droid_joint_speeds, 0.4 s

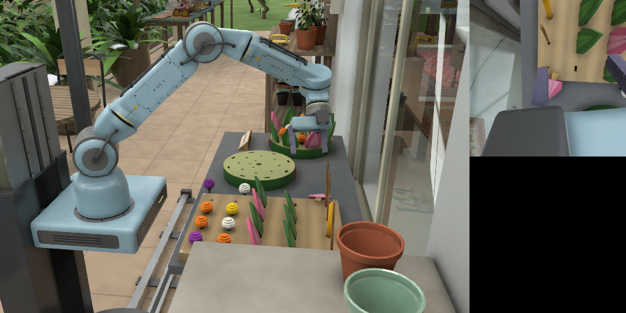R joints -20 42 -6 76 -60 83 85, 663 61 174, 13 -60 -79, -98 -20 0, 72. Torso joints 484. Base. Camera 576 -1049 629, -12 91 -40, 99 13 -1

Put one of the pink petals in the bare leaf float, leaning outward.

[-0.24, 0.61, -0.26, -1.05, -0.17, 0.95, -0.32, 0.00, 0.000, 0.000, 0.000, 0.000]
